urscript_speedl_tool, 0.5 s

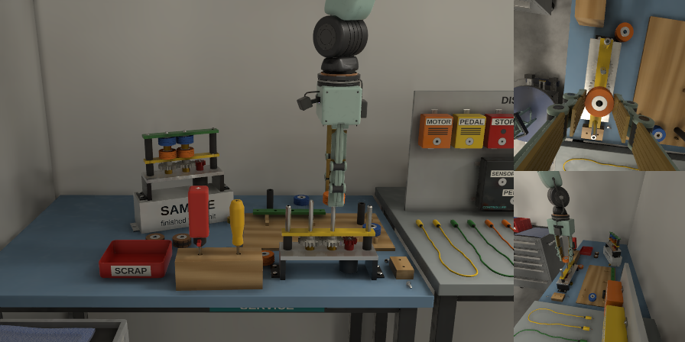R 174 391 1147, 0 100 0, 0 0 100, 47. Camera 563, 0 29 96, 100 0 0

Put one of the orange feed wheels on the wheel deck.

speedl(in_tool([0.001, 0.000, 0.119, 0.00, 0.00, 0.00]), a=5)
rq_move(200)
